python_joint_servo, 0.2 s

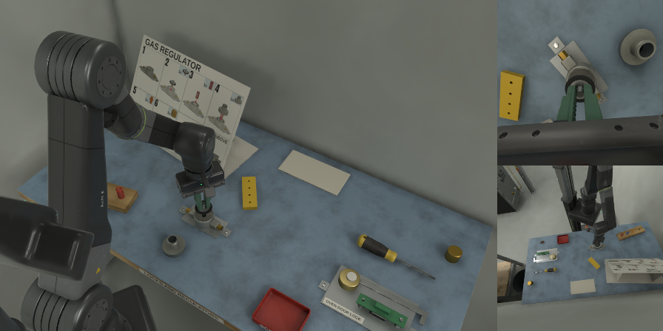R joints 46 36 103 0 41 -47, 297 -341 78, 0 1 -100, 0 100 1, 11. Torso joints 492. Base. Camera -413 -143 1010, 62 -29 -73, -42 -91 0
arm.servo_j([0.808, 0.631, 1.803, 0.007, 0.710, -0.813])
arm.gripper.move(0.011)
torso.move(0.492)
base.move(0.000, 0.000, 0.000)

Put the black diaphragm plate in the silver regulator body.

arm.servo_j([0.805, 0.638, 1.806, 0.007, 0.699, -0.811])
arm.gripper.move(0.000)
